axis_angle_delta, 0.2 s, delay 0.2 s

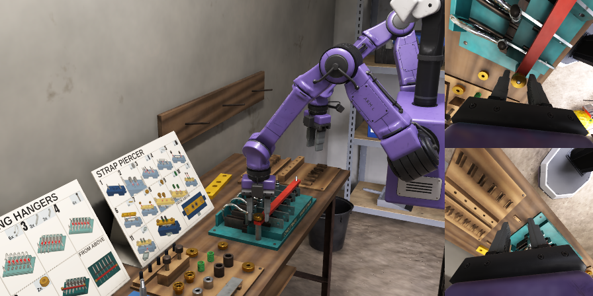R 394 -229 174, 5 -4 -100, -76 65 -6, 38. L 476 199 82, 0 0 -100, -98 -19 0, 38. Base. Camera 90 1511 759, 34 -89 -32, -94 -35 -2

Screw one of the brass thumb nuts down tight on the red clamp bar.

right position: 0.0 0.1 0.0
left position: 0.0 0.0 0.0; rotation: 0.00 0.00 -1.00 57.2; gripper: 2.4
base: 0.0 0.0 0.0
